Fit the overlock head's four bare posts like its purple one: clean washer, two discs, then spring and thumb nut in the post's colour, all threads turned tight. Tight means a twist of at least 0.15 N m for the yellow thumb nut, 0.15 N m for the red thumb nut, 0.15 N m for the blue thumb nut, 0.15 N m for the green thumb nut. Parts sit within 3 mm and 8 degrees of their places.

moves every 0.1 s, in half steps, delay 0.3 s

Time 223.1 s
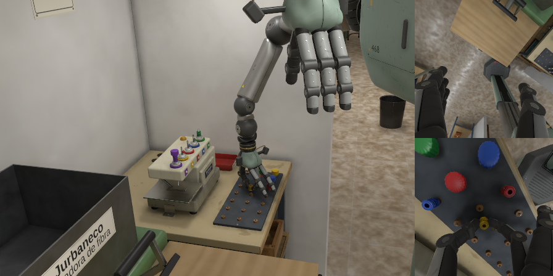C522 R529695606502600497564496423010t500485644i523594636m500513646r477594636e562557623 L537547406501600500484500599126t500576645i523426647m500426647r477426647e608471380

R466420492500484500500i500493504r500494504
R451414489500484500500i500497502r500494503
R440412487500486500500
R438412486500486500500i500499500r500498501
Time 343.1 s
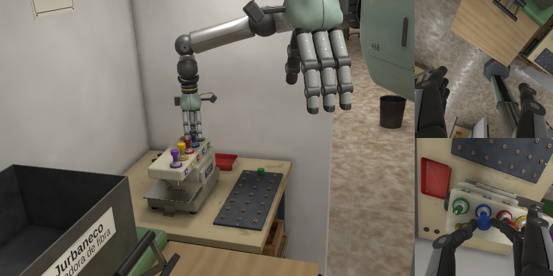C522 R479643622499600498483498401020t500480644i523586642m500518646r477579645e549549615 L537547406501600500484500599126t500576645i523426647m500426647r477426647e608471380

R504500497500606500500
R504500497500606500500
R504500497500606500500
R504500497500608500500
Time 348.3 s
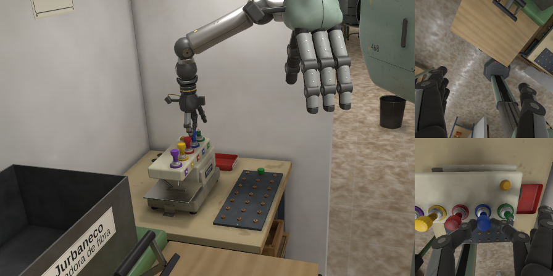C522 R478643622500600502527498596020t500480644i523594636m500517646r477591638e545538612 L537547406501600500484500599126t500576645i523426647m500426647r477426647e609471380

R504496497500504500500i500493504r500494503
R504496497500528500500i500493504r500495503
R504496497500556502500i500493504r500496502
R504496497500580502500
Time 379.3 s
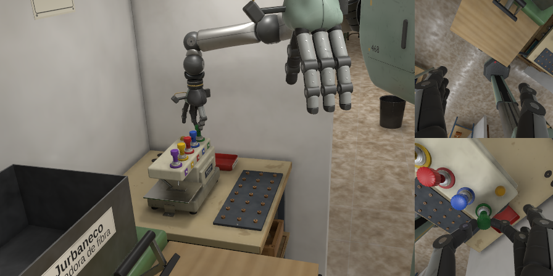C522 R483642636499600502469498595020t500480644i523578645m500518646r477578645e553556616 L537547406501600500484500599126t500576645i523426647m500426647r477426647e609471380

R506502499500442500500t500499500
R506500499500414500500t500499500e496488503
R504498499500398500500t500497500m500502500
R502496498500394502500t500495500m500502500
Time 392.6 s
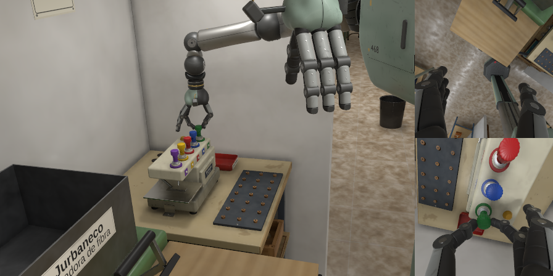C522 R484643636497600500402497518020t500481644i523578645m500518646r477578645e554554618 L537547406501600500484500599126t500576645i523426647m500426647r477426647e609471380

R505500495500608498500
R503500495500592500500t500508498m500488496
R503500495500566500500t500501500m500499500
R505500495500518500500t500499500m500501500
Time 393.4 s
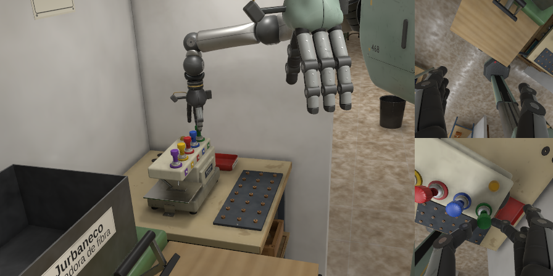C522 R484643636499600502475498597023t500480645i523578645m500521647r477578645e553556617 L537547406501600500484500599126t500576645i523426647m500426647r477426647e609471380

R501496496500392500500t500496500m500503500
R504496497498392502500m500503500
R504496497498394502500i500507496r500507497
R504496499500394500500t500499500i500514492r500514492
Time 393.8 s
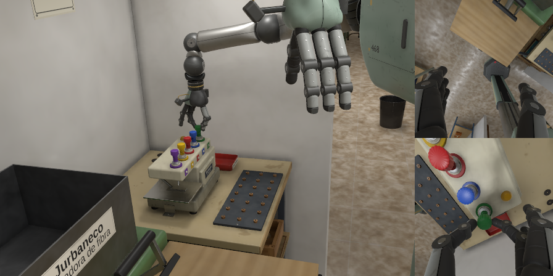C522 R484643636498600501418498557028t500477645i523578645m500523646r477578645e553555617 L537547406501600500484500599126t500576645i523426647m500426647r477426647e609471380

R502498500500392500500i500519488r500517490e488486492
R502498498500394500500t500499500i500516490r500516489
R502496498500394500500i500511492r500512491
R504496497500394500500i500507494r500508494
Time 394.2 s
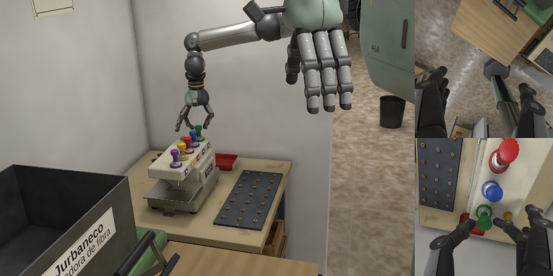C522 R484643635498600499402497479032t500475645i523586641m500525646r477586641e553553618 L537547406501600500484500599126t500576645i523426647m500426647r477426647e609471380

R504496499500394502500r500505496
R504498499500392502500i500504496
R504496497500394500500i500504496r500501499
R504496497500396500500
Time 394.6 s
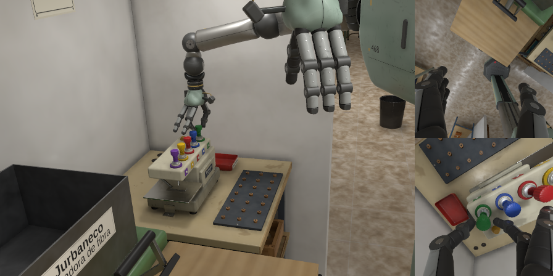C522 R484643635499600498447498415033t500474645i523598633m500525646r477601631e552551617 L537547406501600500484500599126t500576645i523426647m500426647r477426647e609471380

R502496498500394500500
R504498497500394500500
R504496497500392500500i500506494
R504496497500392500500
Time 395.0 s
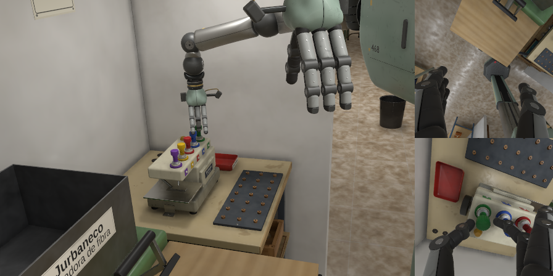C522 R484643636500600498524498403033t500474645i523598633m500525646r477602629e550549616 L537547406501600500484500599126t500576645i523426647m500426647r477426647e609471380

R502496498500394502500
R502498500500392502500i500504496e493484497
R504498501500396500500
R504496497500396500500
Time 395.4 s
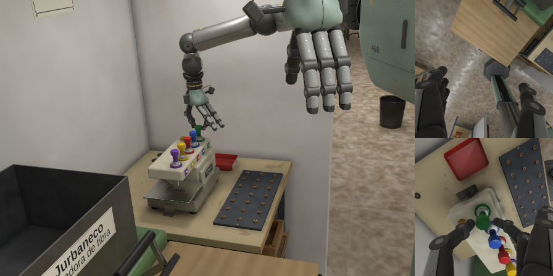C522 R484643635502600499587498451033t500474645i523599632m500525646r477603629e549547616 L537547406501600500484500599126t500576645i523426647m500426647r477426647e609471380

R504496497500392500500
R504496497500392500500t500503500m500497500
R502496498500394500500t500505500i500504496m500496500
R502496500500408502500m500496500
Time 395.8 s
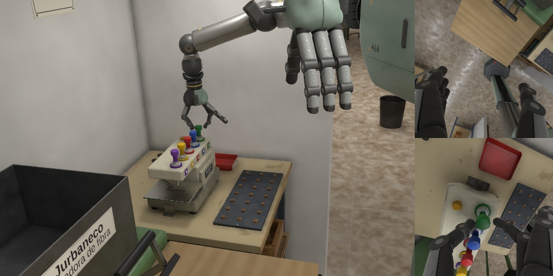C522 R484643636502600500596498528033t500474645i523599633m500525646r477603629e549544616 L537547406501600500484500599126t500576645i523426647m500426647r477426647e609471380

R504498499500428500500t500505500m500496500
R504498499500454500500t500502500m500496500
R504498497500480500500t500500499m500496500
Rt500499500m500496500
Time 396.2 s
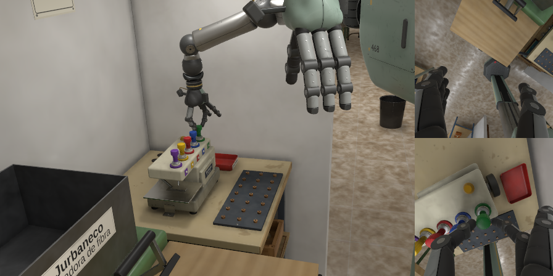C522 R484643636500600502553499585026t500477645i523598633m500521646r477603629e549541616 L537547406501600500484500599126t500576645i523426647m500426647r477426647e609471380

Rt500507498i500504497m500493498r500499501
Rt500513496i500501499m500485494r500494505
R504496497500514500500t500518493i500497502m500478490
R504496497500542500500i500493505r500494505
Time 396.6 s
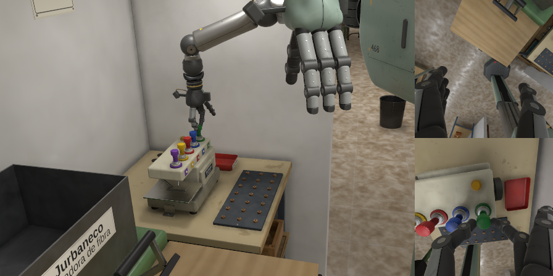C522 R484643636501600502540498592024t500477645i523598633m500519647r477603629e549541617 L537547406501600500484500599126t500576645i523426647m500426647r477426647e609471380

R504496499500570500500t500517494i500494505m500478490r500494505
R504496499500592502500i500493505r500494505
R504496499502604502500i500493504r500493505
R504498499500608500500t500516494i500494504
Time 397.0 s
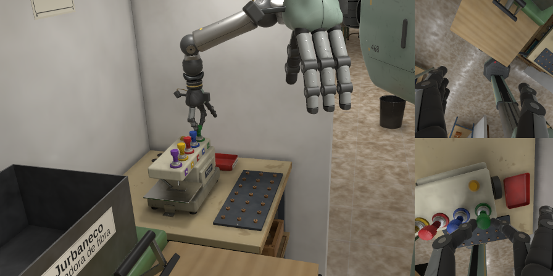C522 R484643635501600501559499581020t500480644i523595635m500518646r477597634e549542616 L537547406501600500484500599126t500576645i523426647m500426647r477426647e609471380

R504498499500608500500i500493504
R504498499500608500500i500493504r500496502
R506498499500610500500i500495503r500496502
R506498499500608500500i500496502r500495503
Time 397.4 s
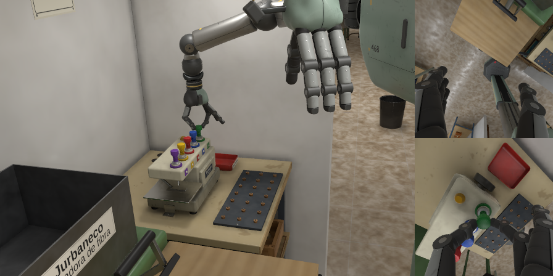C522 R484643635501600500599499517020t500480645i523588640m500518646r477589640e549545616 L537547406501600500484500599126t500576645i523426647m500426647r477426647e609471380

R506498499500608500500i500497501r500495503
R506498497500608500500
R506498497500610498500i500498501
R506498497500610498500i500498501
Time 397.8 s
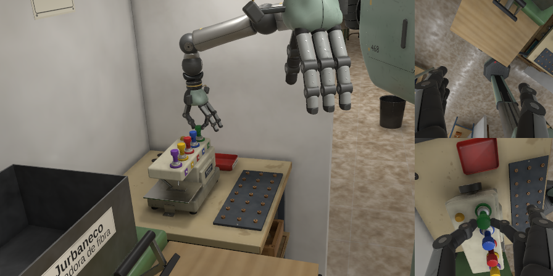C522 R484643635501600499580499440020t500480645i523582644m500518646r477585642e550548616 L537547406501600500484500599126t500576645i523426647m500426647r477426647e609471380

R507498497500606500500e501504504
R507498497500608500500
R507498497500608500500
R507498497500610500500
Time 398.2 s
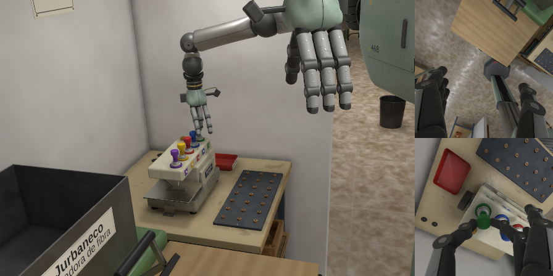C522 R483643636500600498509498400020t500480645i523579645m500518646r477582644e551550617 L537547406501600500484500599126t500576645i523426647m500426647r477426647e609471380

R507498497500608500500
R507500495500608498500
R507500495500610498500
R505498495500608500500
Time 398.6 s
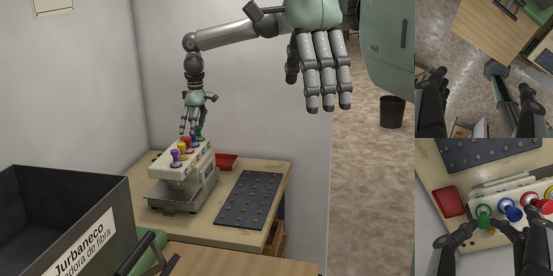C522 R483643636498600499434497425020t500480645i523578645m500518646r477582644e553552618 L537547406501600500484500599126t500576645i523426647m500426647r477426647e609471380

R505500495500608500500
R505500495500608500500
R505498495500610500500
R505500495500608500500
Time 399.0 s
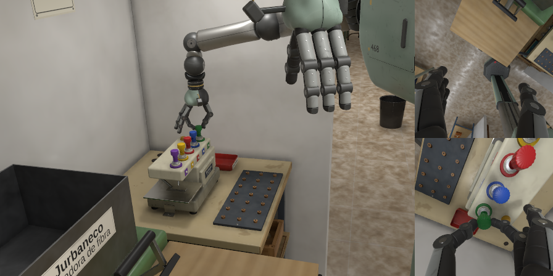C522 R484643636497600500400497497020t500481644i523578645m500518646r477582644e554554618 L537547406501600500484500599126t500576645i523426647m500426647r477426647e609471380

R503500495500606500500
R503500495500606500500e486504491
R503500495500592500500t500507498m500488496
R504500497500564500500t500499500m500499500
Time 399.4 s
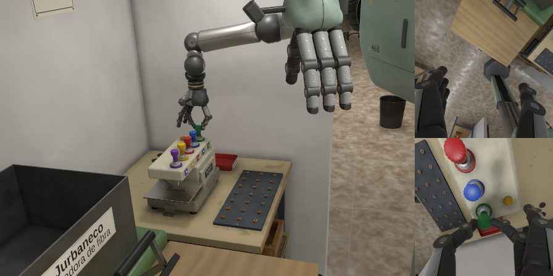C522 R484643636498600501430497572020t500481644i523578645m500519646r477582644e554556617 L537547406501600500484500599126t500576645i523426647m500426647r477426647e609471380

R504500497500518500500m500501500
R504500497500464500500
R504498497500424500500t500499500
R502498498500402500500m500501500
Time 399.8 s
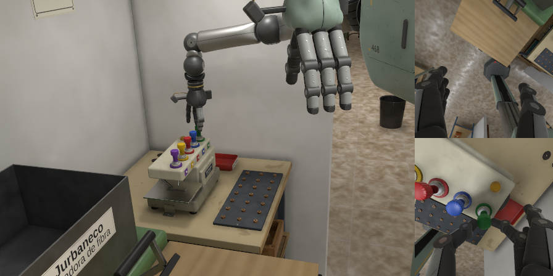C522 R484643636499600502481498598022t500480645i523578645m500520646r477582644e553557617 L537547406501600500484500599126t500576645i523426647m500426647r477426647e609471380

R501496496500396500500t500496500m500503500
R503496495500394500500
R504496497500394500500m500503500
R502496498500392500500t500498500i500509495m500501500r500508495
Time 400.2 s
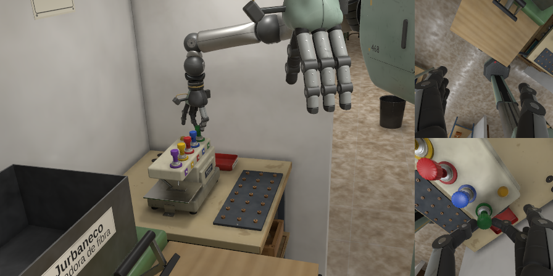C522 R484643636498600501430498572025t500479645i523578645m500522646r477582644e553555617 L537547406501600500484500599126t500576645i523426647m500426647r477426647e609471380

R502496500498394502500t500498500i500514492r500512493
R504498499498394500500i500514492r500512492
R504498499500394500500i500513491r500511492
R502496498500394502500i500511492r500509493
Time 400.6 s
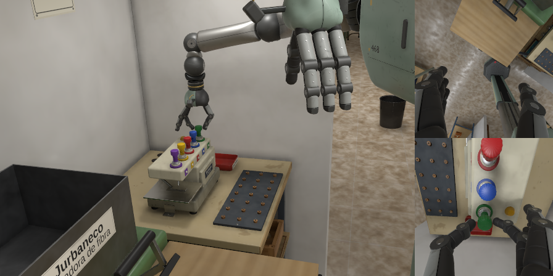C522 R484643635498600500400498499031t500475645i523582643m500525646r477585642e553554618 L537547406501600500484500599126t500576645i523426647m500426647r477426647e609471380

R504496497500396500500i500509493r500508493
R504496497500394500500i500506495e486486491
R504496497500394500500i500503497r500503497
R504496499500394500500i500502498
